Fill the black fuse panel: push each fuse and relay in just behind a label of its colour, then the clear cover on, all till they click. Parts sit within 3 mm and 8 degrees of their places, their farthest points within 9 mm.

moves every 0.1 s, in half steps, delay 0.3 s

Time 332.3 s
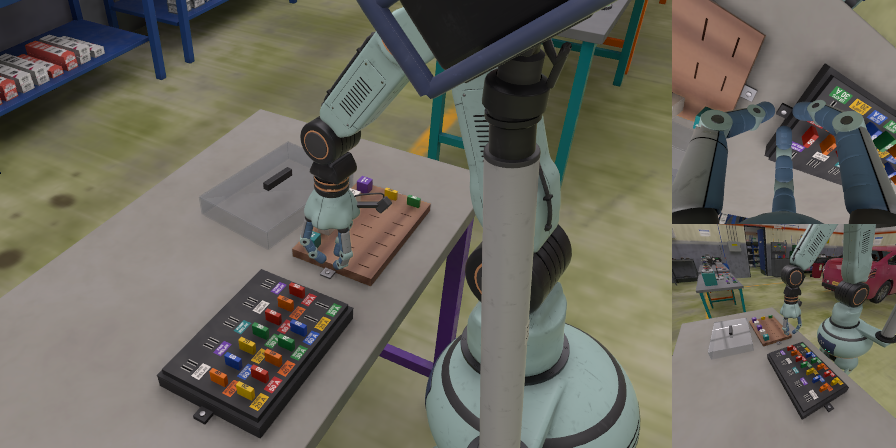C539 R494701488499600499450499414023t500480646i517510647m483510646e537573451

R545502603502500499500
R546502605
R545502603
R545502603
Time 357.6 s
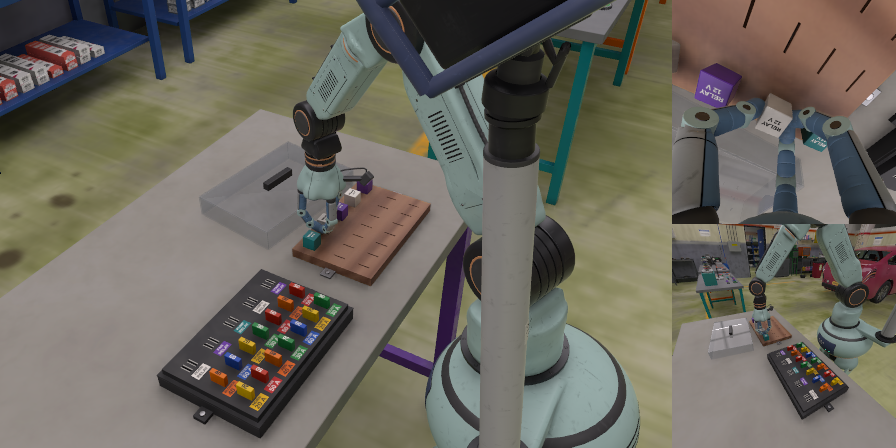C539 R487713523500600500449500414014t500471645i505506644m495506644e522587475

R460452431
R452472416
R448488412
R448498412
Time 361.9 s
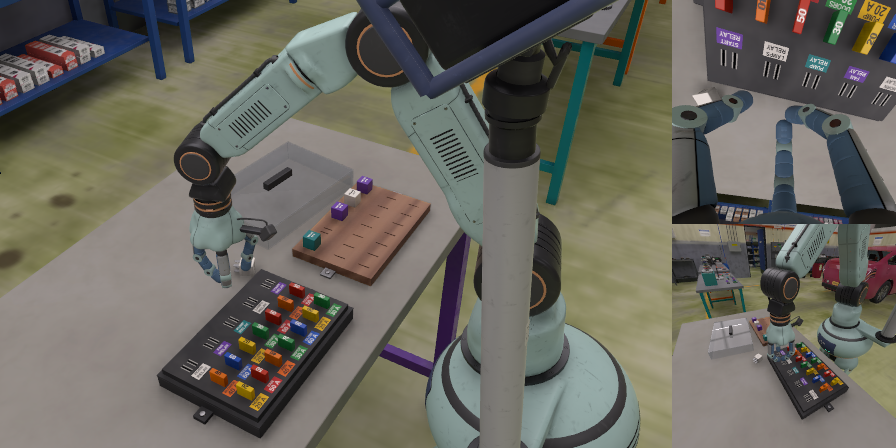C539 R445698466501600500424500435026t500457647i509505646m491505646e512583449

R503502518502534499500
R501502519501532502500
R500500517501532502500
R502500516500534500500
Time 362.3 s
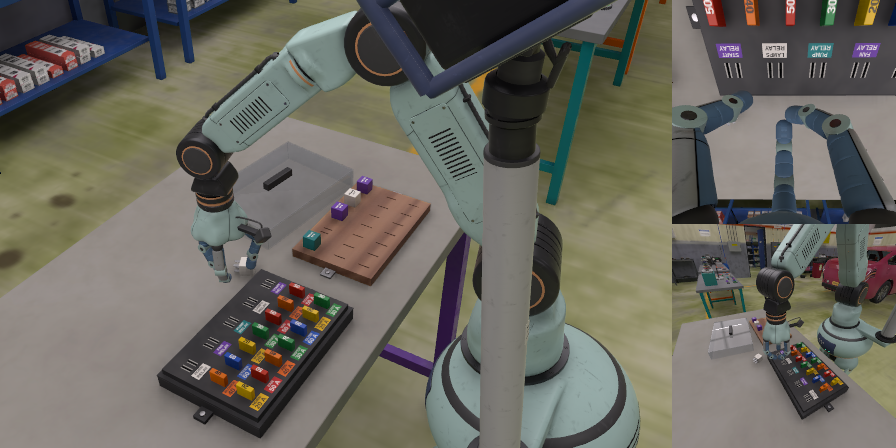C539 R446698470501600500410501456026t500457647i509505646m491505646e512584450

R502500516500534500500
R502500516500534500500
R502502516500532500500
R502502516500532500500
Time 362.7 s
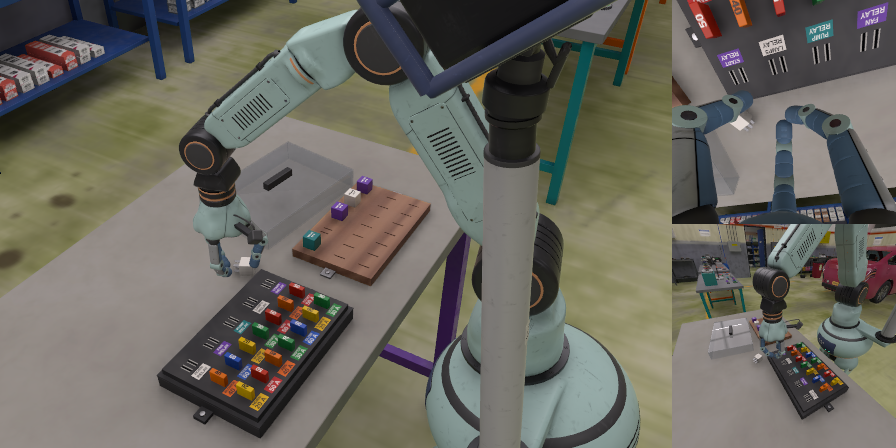C539 R446699474500600500402500481026t500457647i509505646m491505646e512584452

R502500516500534500500
R502500516502534499500
R502500516503532500500
R503500518501534502500
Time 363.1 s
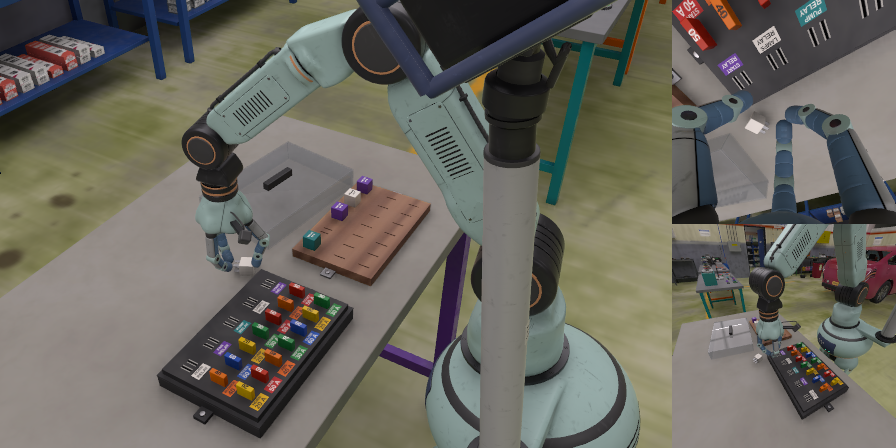C539 R447699477500600500400500506026t500457647i509505646m491505646e512584453

R503500518500534500500
R500502517500532500500
R500502517500532500500
R502500516500534500500
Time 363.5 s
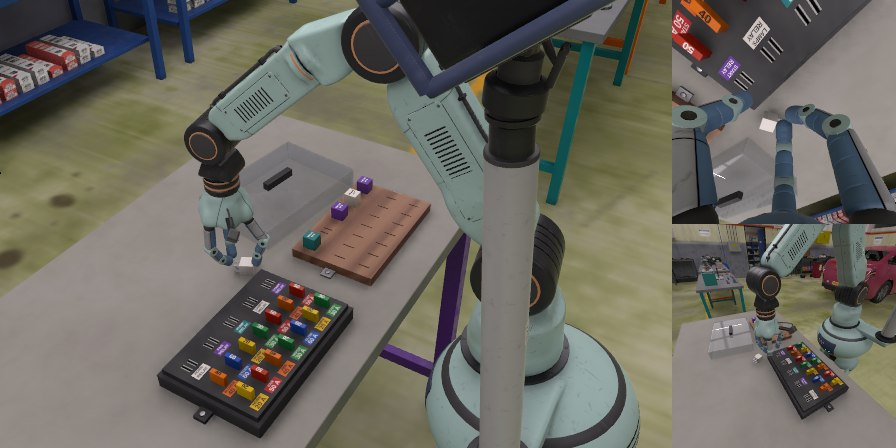C539 R447699481500600500405500531026t500457647i509505646m491505646e512585455

R502500516500534500500
R503502518500532500500
R503502518502532499500
R502502516502534499500
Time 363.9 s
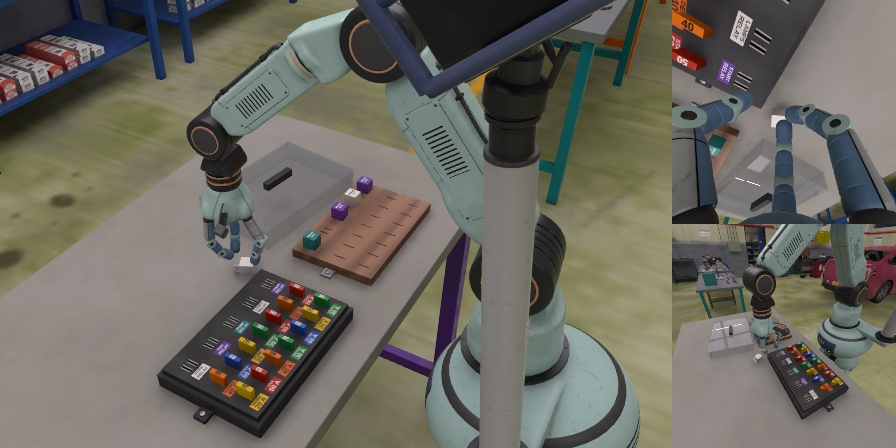C539 R447699485500600500416500554026t500457647i509505646m491505646e512585456

R502500516501534502500
R502500516501532502500
R502502516500532500500
R501506514500534500500
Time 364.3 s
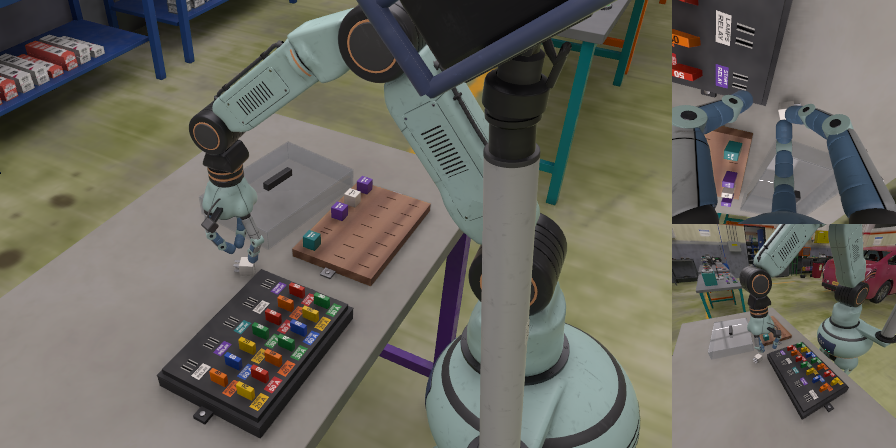C539 R448699489501600500433500574026t500457647i509505646m491505646e511586458

R501508514500534500500
R502508513500532500500
R502510513500532500500
R501510514500534500500
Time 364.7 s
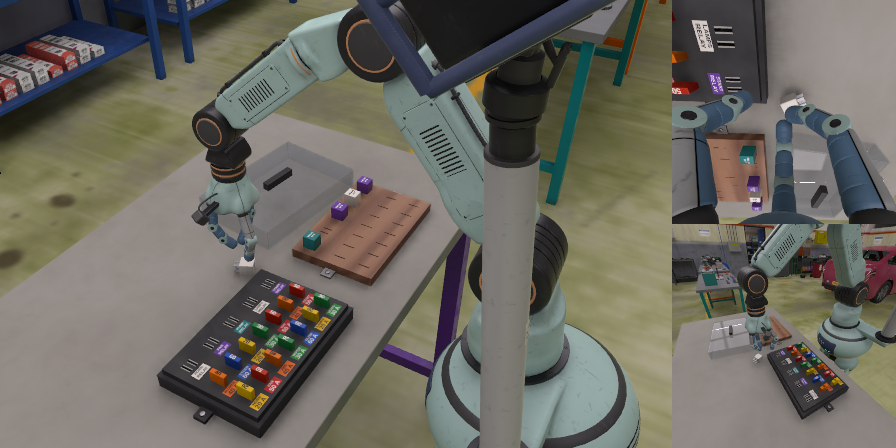C539 R448700492500600500454500589026t500457647i509505646m491505646e511587459

R499508513502534499500
R501508512502532499500
R502508513501532502500
R502508513501532502500
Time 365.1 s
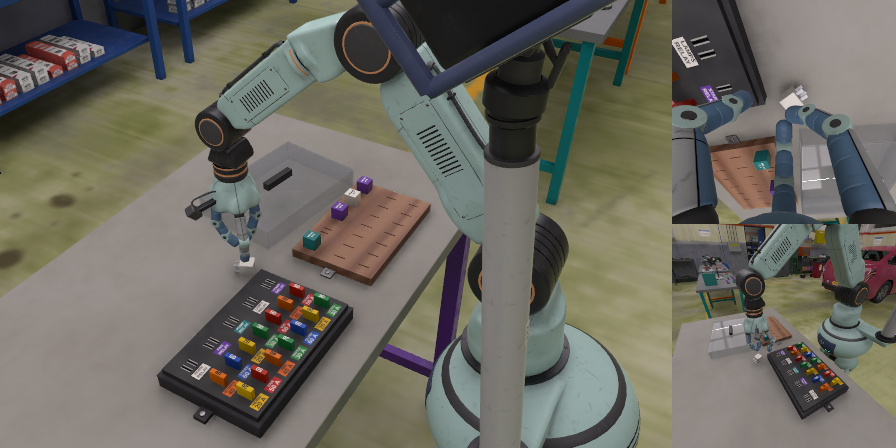C539 R448702495500600500477501597026t500457647i509505646m491505646e510588461

R502512513500532500500
R501534514500520500500
R501552512
R502546506
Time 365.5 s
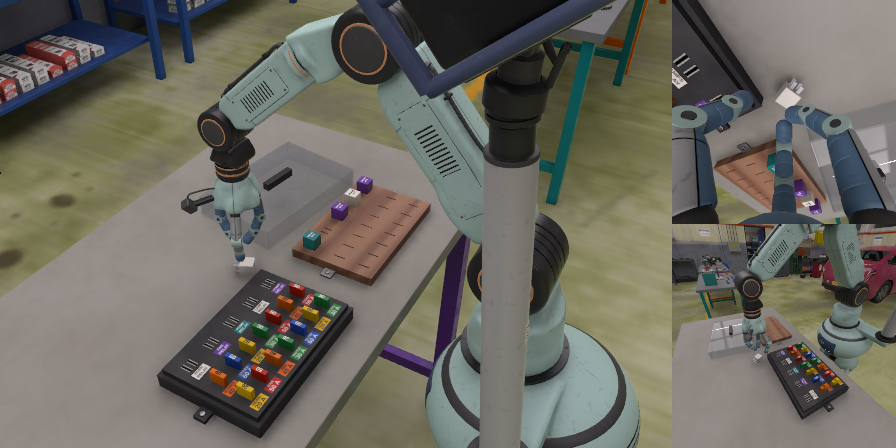C539 R449704498500600500502500600026t500457647i509505646m491505646e509590463

R500528503
R500514500
hold
hold
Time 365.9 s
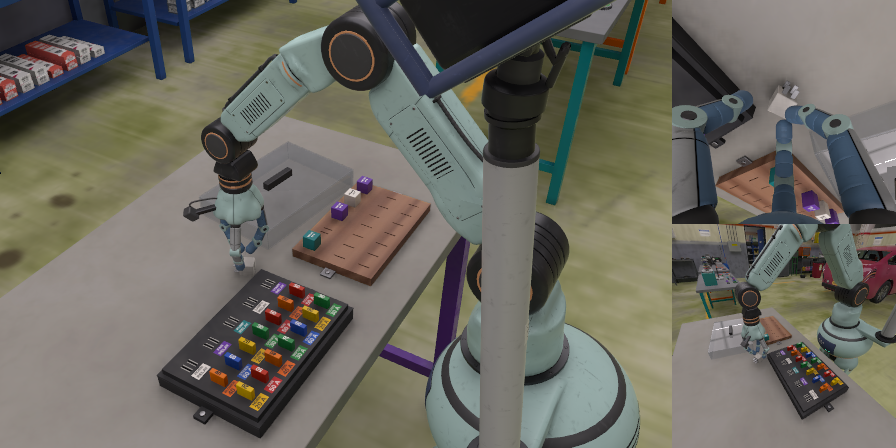C539 R449713500500600500508500600026t500457647i509505646m491505646e505594466

hold
R501500504
R503502508
R506504515
R507506520
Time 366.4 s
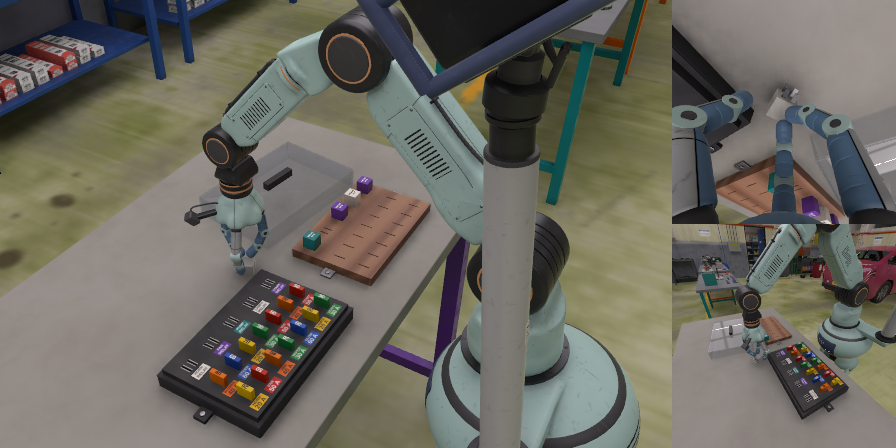C539 R449714500500600500508500600026t500457647i509505646m491505646e505594466

R505516514
R502524506
R501526502
R500524500
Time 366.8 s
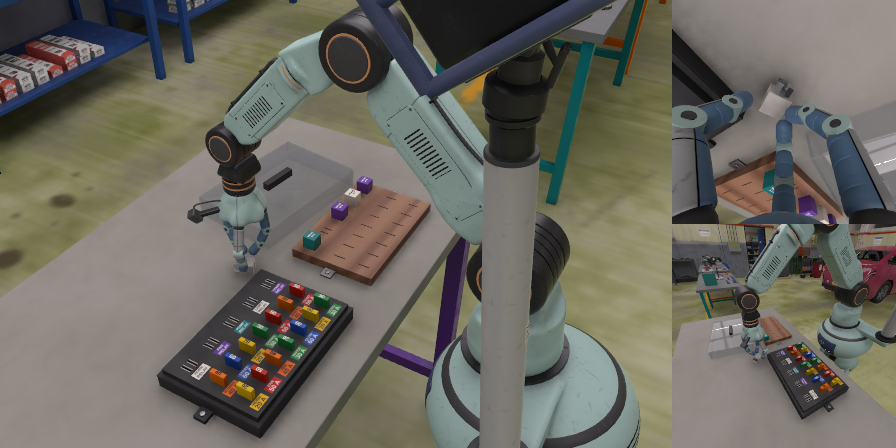C539 R450715503500600500508500600026t500457647i509505646m491505646e505595468

R500518500
R500510500
R500504500
hold
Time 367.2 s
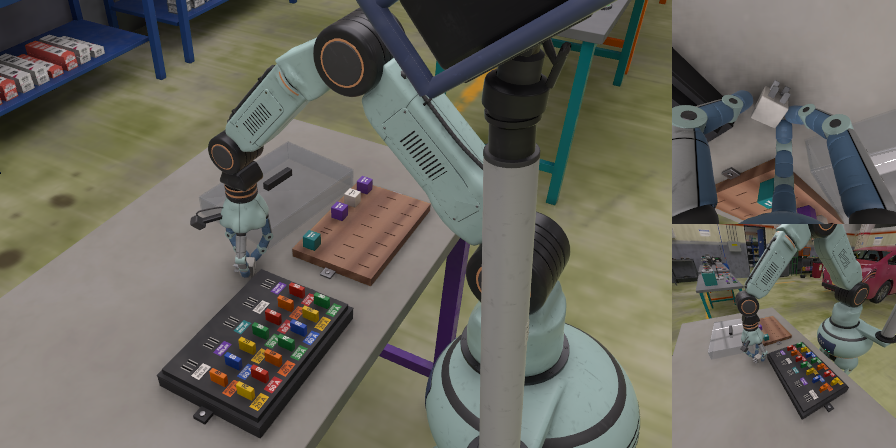C539 R450721504500600500508500600026t500457647i509505646m491505646e503598469

hold
Rt500505500i496498500m504498500
hold
Rt500505500i496498500m504498500
Rt500505500i496498500m504498500
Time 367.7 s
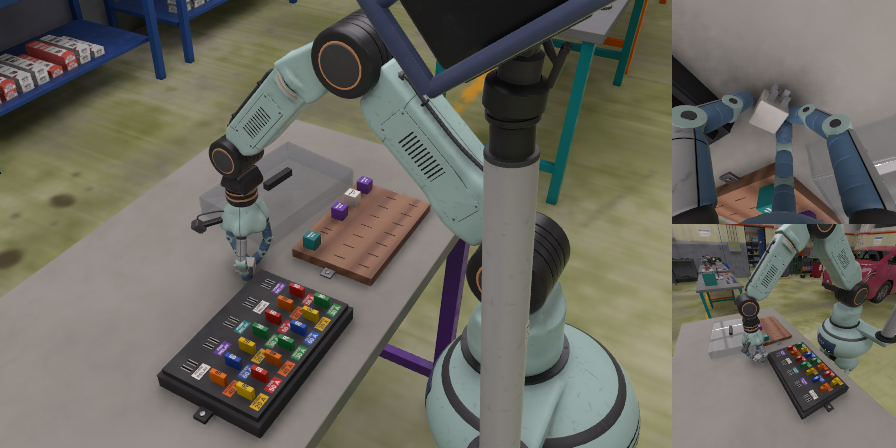C539 R450722504500600500508500600025t500458647i508505646m492505646e502598470

Rt500508498i491495494m509495494
Rt500524491i473484476m527484476
Rt500538482i461477455m539477455
Rt500541478i459477448m541477448
Rt500542477i459477448m541477448
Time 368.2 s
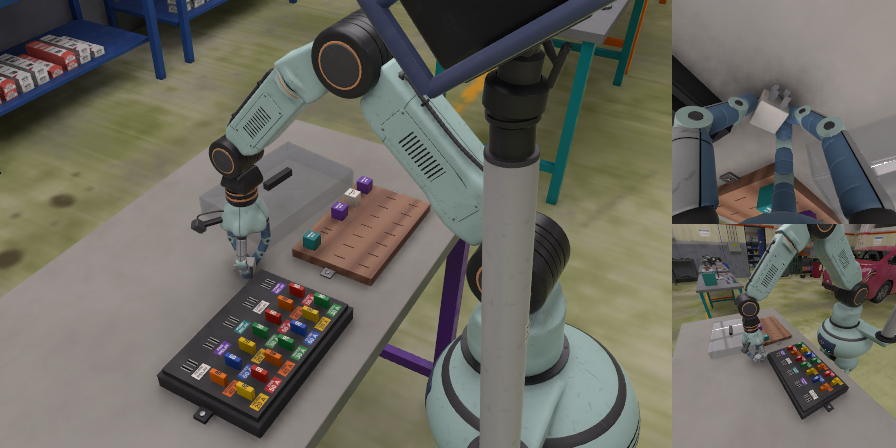C539 R450721504500600500508500600017t500463647i506503647m494503647e502598470

Rt500541478
Ri459476448
hold
hold
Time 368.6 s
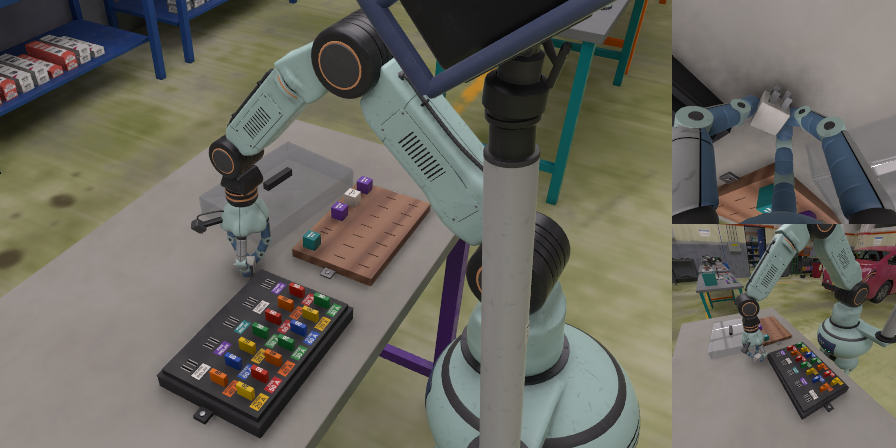C539 R450722504500600500508500600014t500466645i505503646m495503646e502598470

R500494500
R500490500
R500488500
R500488500
R500488500
R500488500
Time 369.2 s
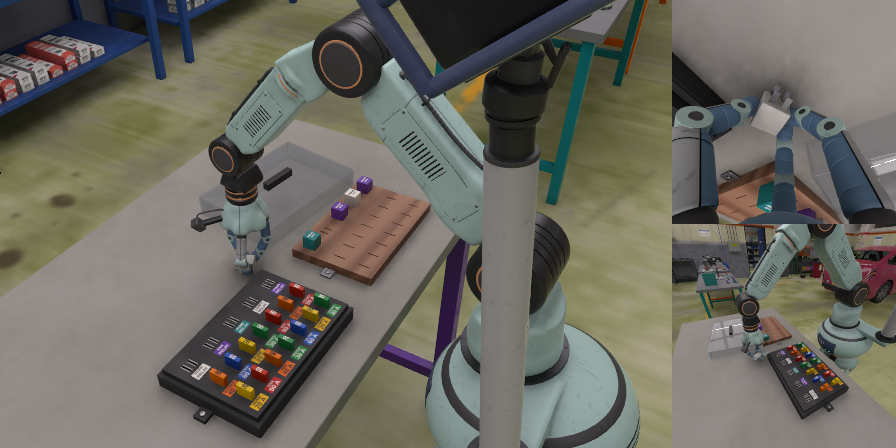C539 R450720504500600500508500600014t500466645i505503646m495503646e503597469

hold
hold
hold
R500486500
